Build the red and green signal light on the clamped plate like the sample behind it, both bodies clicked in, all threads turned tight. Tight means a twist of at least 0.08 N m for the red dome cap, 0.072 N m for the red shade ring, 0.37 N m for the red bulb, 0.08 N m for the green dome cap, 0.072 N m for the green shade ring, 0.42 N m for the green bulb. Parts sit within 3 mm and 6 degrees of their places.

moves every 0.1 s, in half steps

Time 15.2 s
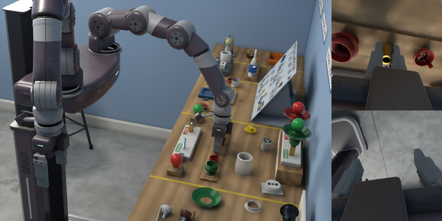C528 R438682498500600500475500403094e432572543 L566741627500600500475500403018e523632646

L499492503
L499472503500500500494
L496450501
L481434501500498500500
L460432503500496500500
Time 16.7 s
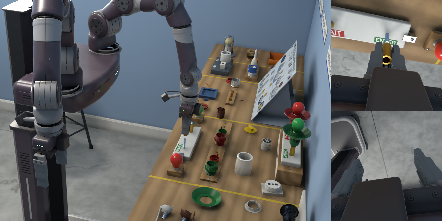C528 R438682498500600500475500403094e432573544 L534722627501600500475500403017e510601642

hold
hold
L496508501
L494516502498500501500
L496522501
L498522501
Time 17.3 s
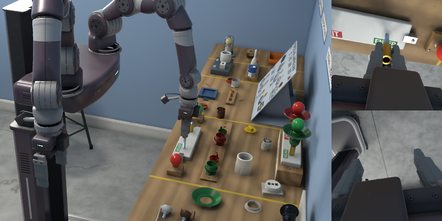C528 R438682498501600500475500403094e432573544 L534726627500600500475500403017e511604642

L499514503
L499504503
hold
hold
L499532503
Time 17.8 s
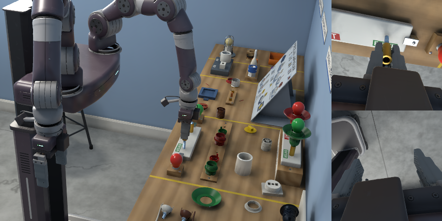C528 R438682498501600500475500403094e432573544 L534728627500600500475500403017e512606641

L499560503
L499554503
L498526501
hold
hold
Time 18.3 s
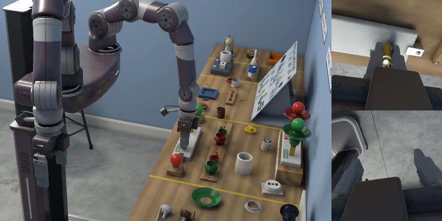C528 R438682498500600500475500403094e432573544 L534738627500600500475500403017e514615640

hold
hold
L499500503500500500517
hold
L499498503
hold
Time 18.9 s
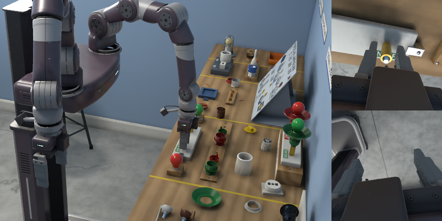C528 R438682498500600500475500403094e432573544 L534738627500600500475500403034e514615640

hold
hold
L499488503
L504474499500504500520
L527456485500520500500
L554448468500536500500
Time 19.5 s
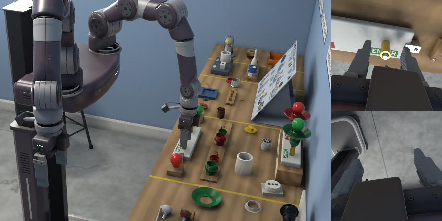C528 R438682498500600500475500403094e432573544 L536733626500600500469500405054e514611640

L576468453500546500500
L590496444500548500500
L595514441500548500500
L590518446499546498500
L556512467497530499500
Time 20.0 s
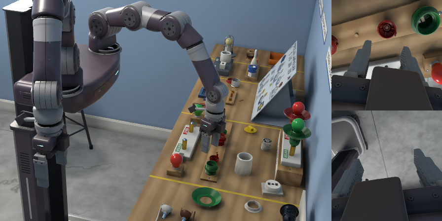C528 R438682498500600500475500403094e432573544 L559731612500600500433500426054e518624637

L519504488
hold
hold
hold
hold
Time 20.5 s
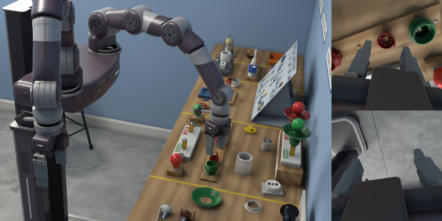C528 R438682498501600500475500403094e432573544 L561731610500600499429500429054e518627637

L501512502
L501524502500498500500
L501542502
L499552503
L499540503
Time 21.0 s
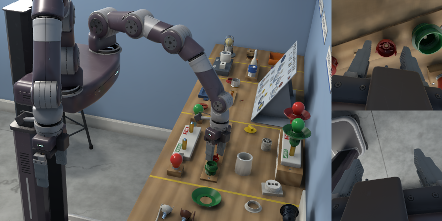C528 R438682498501600500475500403094e432573544 L562738610500600500430500429054e519635637

L499518503499500498500
L499504503
hold
hold
hold
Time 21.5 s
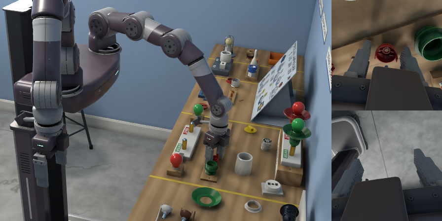C528 R438682498500600500475500403094e432573544 L562742610500600500430500429054e519637637

L501498502500500500477
hold
hold
L496498501500500500492
L496484501
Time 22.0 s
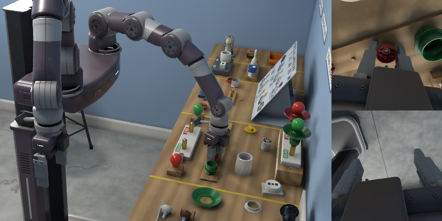C528 R438682498500600500475500403094e432573544 L562742610500600500430500429036e519637637

L499460503
L497444508500478500500
L493444520500438500500
L487452533500410500500
L483464545500398500500
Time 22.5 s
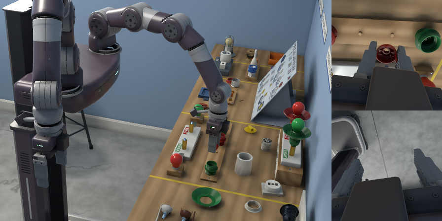C528 R438682498500600500475500403094e432573544 L561731614501600499461500408036e519624639

L482474552500396500500
L479480556501396502500
L478484558501396502500
L478488558500394500500
L478490558500394500500
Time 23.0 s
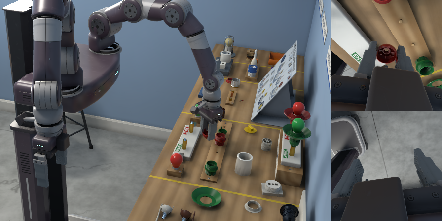C528 R438682498500600500475500403094e432573544 L555726629501600499561499421036e518612646

L476492559501392502500
L478492558501392502500
L478494558502392499500
L478494558502392499500
L478494558500392500500
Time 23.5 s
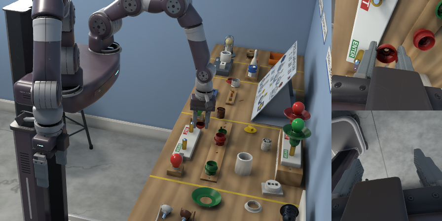C528 R438682498500600500475500403094e432573543 L549725642501600500600499498036e518606654

L478496558500392500500
L478496558503390501500
L478498558503390501500
L478500558500390500500
L483502545500414500500
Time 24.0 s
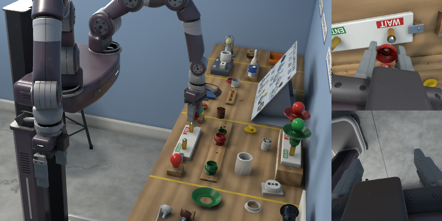C528 R438682498500600500475500403094e432573543 L543724659500600499548500587036e518602664

L492500523502456499500
hold
L498498501
hold
hold
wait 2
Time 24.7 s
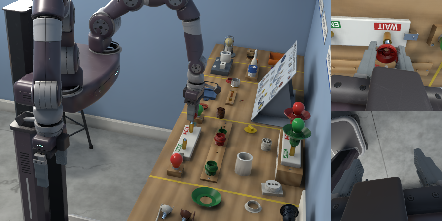C528 R438682498500600500475500403094e432573543 L543724660500600500539499592036e518602665

L499508503
L500516504498500501500
L500518504
L501514502
L498510501
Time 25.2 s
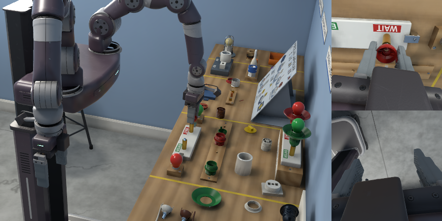C528 R438682498500600500475500403094e432573543 L543728660500600500539500592036e520605665

L498506501
hold
hold
hold
L499504503500548500500
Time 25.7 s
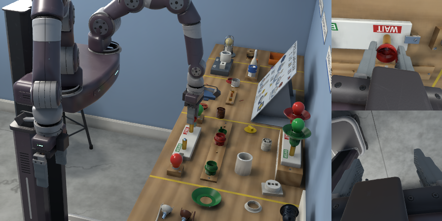C528 R438682498501600500475500403094e432573543 L543728660500600500539500592036e520606665

L499504503500598500500
L499504503500622500500
L499504503500624500500
Re500502500 L499504503501624502500e510502498
L499504503501626502500
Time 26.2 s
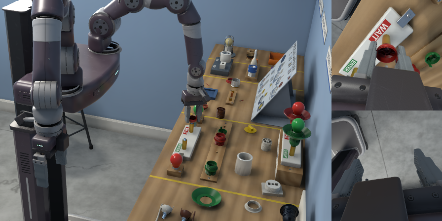C528 R438682498501600500475500403094e432573543 L543728660501600500596499528036e520606665

L499504503500626500500
L499504503500624500500
L499504503500624500500
L499504503500624500500
L499504503500624500500
